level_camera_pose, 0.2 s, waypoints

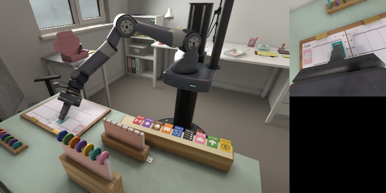R -413 485 587, -34 71 -62, -87 0 49, 0. Base. Camera 1293, -1 53 85, 100 1 0
R397621397466571438413500549000 B500500500

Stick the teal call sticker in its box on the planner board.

R397622396465571438413500549000
